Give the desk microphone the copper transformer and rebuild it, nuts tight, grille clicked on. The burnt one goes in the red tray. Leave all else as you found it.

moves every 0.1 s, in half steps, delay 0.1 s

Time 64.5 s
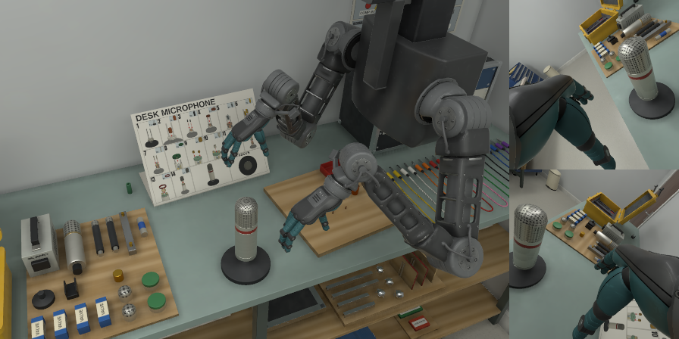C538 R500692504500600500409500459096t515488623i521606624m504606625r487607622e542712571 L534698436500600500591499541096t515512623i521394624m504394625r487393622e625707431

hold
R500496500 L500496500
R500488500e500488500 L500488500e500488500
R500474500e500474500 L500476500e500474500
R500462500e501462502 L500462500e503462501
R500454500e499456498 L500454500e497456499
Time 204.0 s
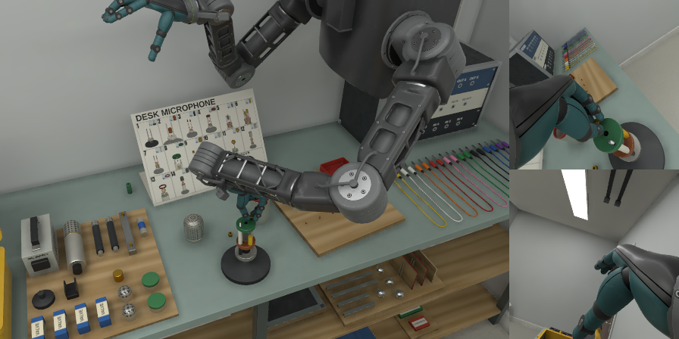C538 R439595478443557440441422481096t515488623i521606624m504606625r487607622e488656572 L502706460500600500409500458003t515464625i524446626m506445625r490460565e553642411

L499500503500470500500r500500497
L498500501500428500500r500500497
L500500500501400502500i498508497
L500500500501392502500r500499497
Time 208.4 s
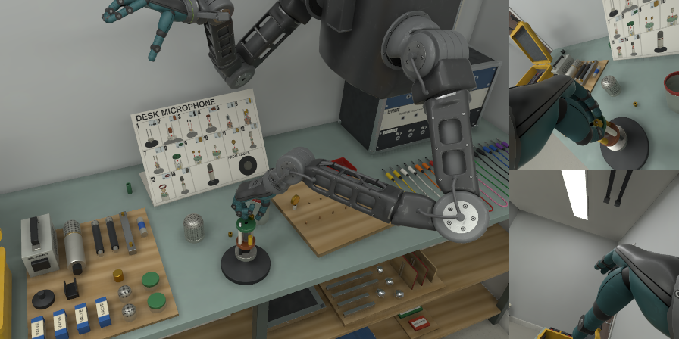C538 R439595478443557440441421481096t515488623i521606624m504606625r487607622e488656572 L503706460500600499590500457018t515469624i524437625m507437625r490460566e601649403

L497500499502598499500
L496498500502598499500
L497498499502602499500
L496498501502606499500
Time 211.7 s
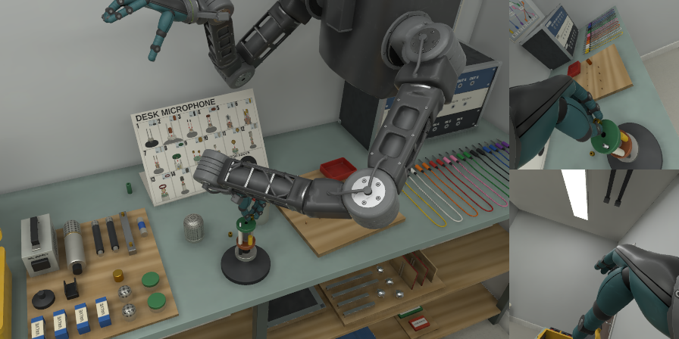C538 R439595478443557440441422481096t515488623i521606624m504606625r487607622e488656572 L502706460500600500433500426003t514463624i524444625m506446625r490460561e559643408

L500500500500390500500t502490497i499505498m500504498
L500500500501390502500r500499498
L500500500501392502500r500499498
L500500500502392499500t502489496m500504498
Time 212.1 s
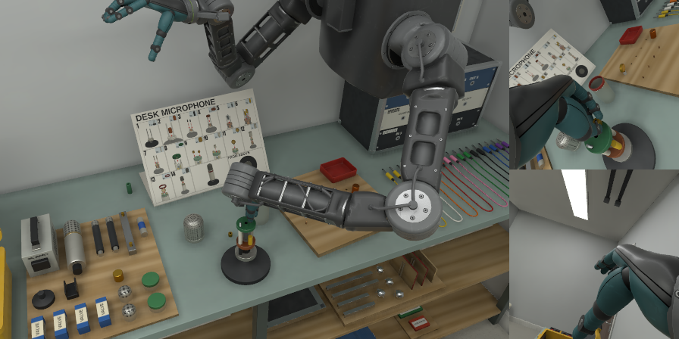C538 R439595478444557440441422481096t515488623i521606624m504606625r487607622e488656572 L502706459500600499513499401003t514462624i524444625m506446625r490459557e582644400

L499500503502396499500r500499499
L499500503501398502500r500499499e575512505
L499498503501402502500
L499500503501402502500e561540536
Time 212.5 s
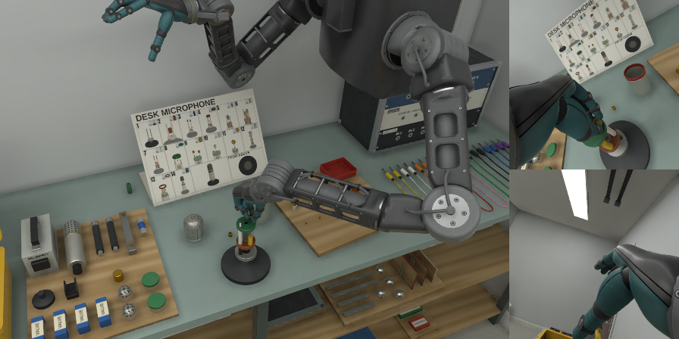C538 R439595478444557440441422481096t515488623i521606624m504606625r487607622e488656572 L502706459500600500569500427003t514463624i524444625m506446625r490457556e593644399

L499500503500400500500
L499500503500394500500
L499498503500390500500
L498498501500388500500
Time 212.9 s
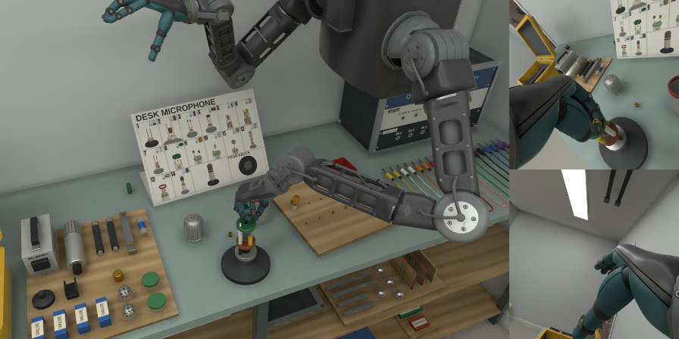C538 R439595478444557440441422481096t515488623i521606624m504606625r487607622e488656572 L503706460501600501600499498003t514463624i524445625m506446625r490457556e606658413

L496500501500388500500
L496500501500388500500
L498500501499390498500
L499500503499390498500
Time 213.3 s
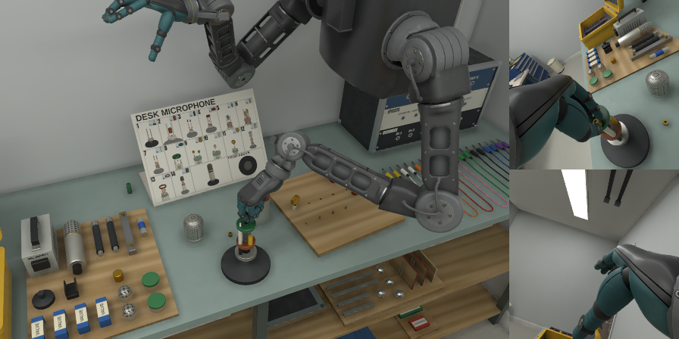C538 R439595478443557440441422481096t515488623i521606624m504606625r487607622e488656572 L503706460499600502573499568003t514463624i524445624m506446625r490457556e604672440

L497500503499390498500e436532628
L497500503499390496500
L497500503499420496500
L498500505499460496500
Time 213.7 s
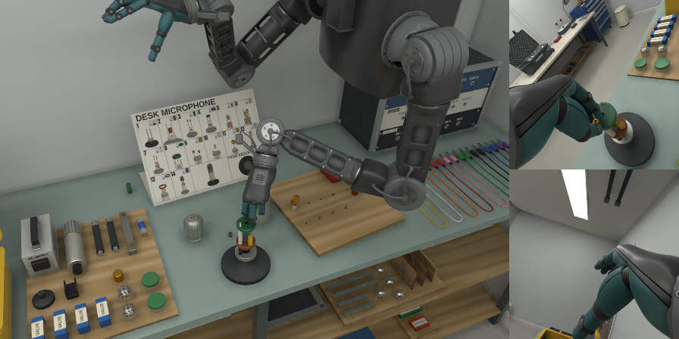C538 R439595478443557440441422481096t515488623i521606624m504606625r487607622e488656572 L503706461499600501512499599003t514463624i524445624m506445625r490457556e593677463

L499500503499490498500
hold
hold
L501498502
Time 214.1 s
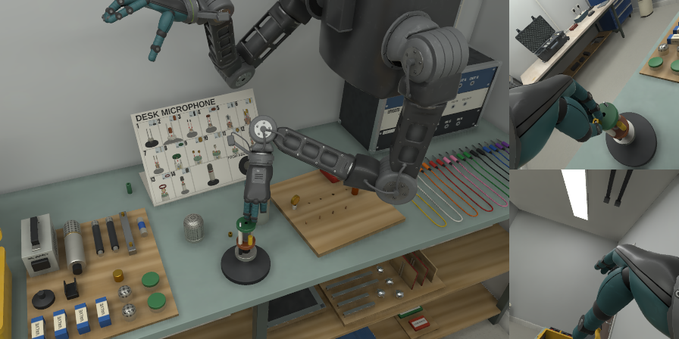C538 R439595478443557440441422481096t515488623i521606624m504606625r487607622e488656572 L503706461500600500507500600003t514463624i524444625m506445625r490457556e592677464

hold
L500496500
L500496500t503493498m500503499
hold
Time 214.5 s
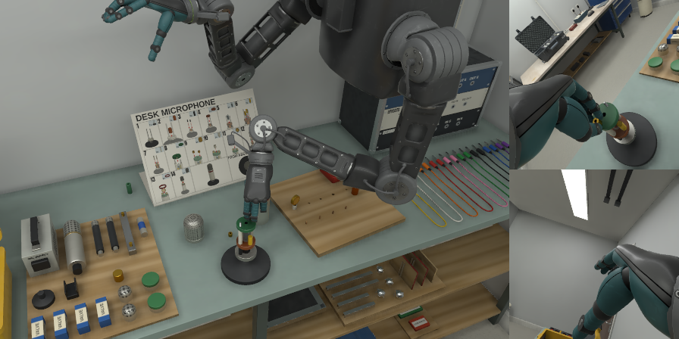C538 R439595478443557440441422481096t515488623i521606624m504606625r487607622e488656572 L503706461500600500507500600003t514462624i524444625m506445625r490457556e592677464

Lt502493498
hold
hold
L501486502
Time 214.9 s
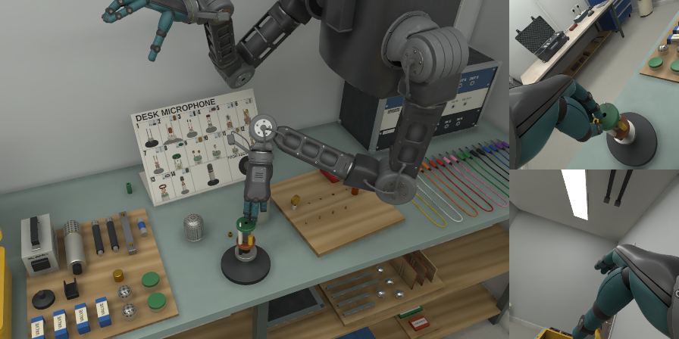C538 R439595478443557440441422481096t515488623i521606624m504606625r487607622e488656572 L503705461500600500507500600003t515463624i524444625m506446625r490457556e591677464

L504472505500502500500
L512470519500512500500
L523482536500522500500
L531498548500532500500e538500481
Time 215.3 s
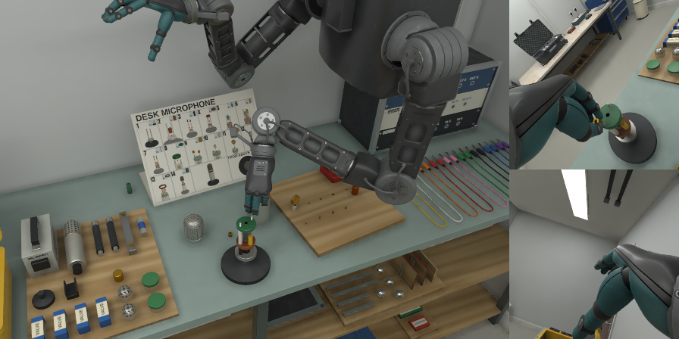C538 R438595478443557440441421481096t515488623i521606624m504606625r487607622e488656572 L504701463500600500513500599003t515463624i524444625m506446625r490457556e592677464

L533512552500538500500e544498475
L529524549500540500500e545496472
L526534546500540500500
L524542540500540500500
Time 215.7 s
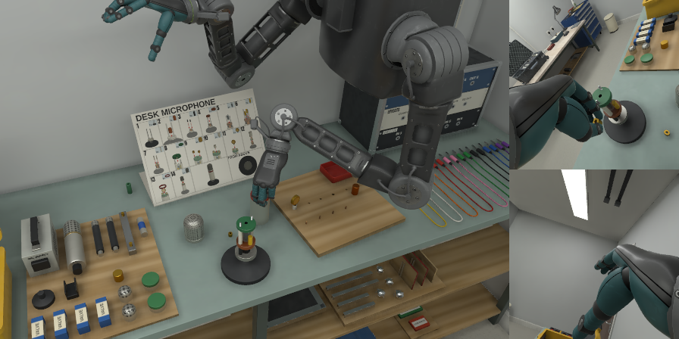C538 R439595478443557440441422481096t515488623i521606624m504606625r487607622e488656572 L511704474500600500538500593003t515463624i524444625m506446625r490457556e600676460

L523548536500540500500
L519552531500540500500
L514556527500542500500
L512558519500540500500
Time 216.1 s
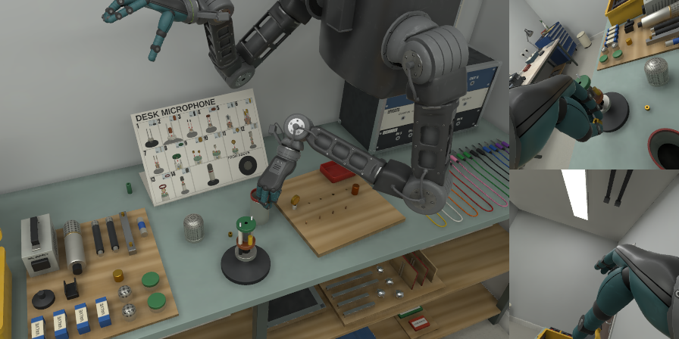C538 R439595478443557440441422481096t515488623i521606624m504606625r487607622e488656572 L515714481500600500562500578003t515463624i524444625m506446625r490457556e608675453

L511560517502540499500e514488452
L508562514503540501500t500491497i498506498e508486450
L504562511501540502500t501490497m500504498e504486454
L504564509501540502500t501489497e501488459
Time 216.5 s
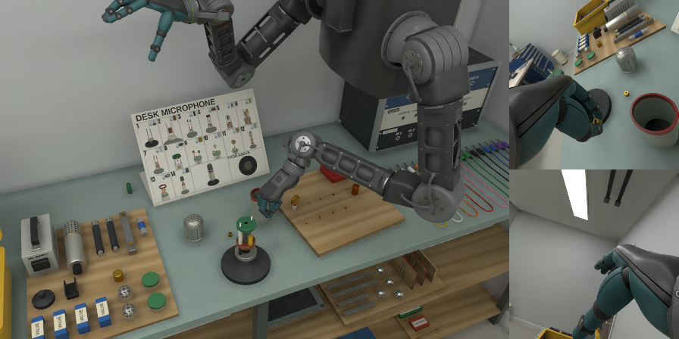C538 R439595478443557440441422481096t515488623i521606624m504606625r487607622e488656572 L517728484500600500584500555003t515463624i524444625m506446625r490457556e611672442

L503564507500540500500e496488461
L503564503500540500500e492490462
L501560502500536500500e490490468
L501552502503524501500
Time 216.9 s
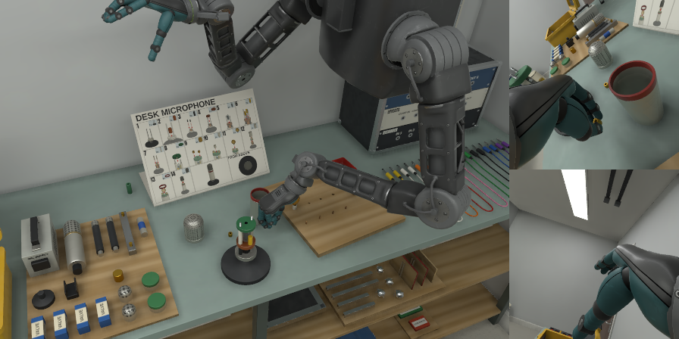C538 R439595478443557440441421481096t515488623i521606624m504606625r487607622e488656572 L518739485500600500595500532003t515462624i523444625m506445625r490457556e610670436

L501538502503512501500
L501520502t501492497m500503499
L498506501500500500500t501493498i499505498m500502499
hold
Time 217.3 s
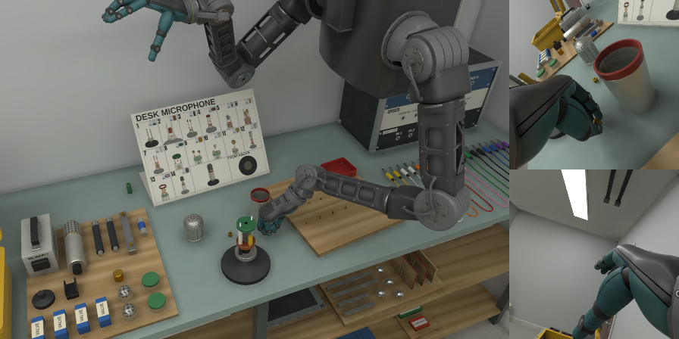C538 R439595478443557440441422481096t515488623i521606624m504606625r487607622e488656572 L518746486500600501597500524003t515463624i523444625m507445625r490457556e609670434

hold
Lr500500501
L500502500
L500506500
L500508500
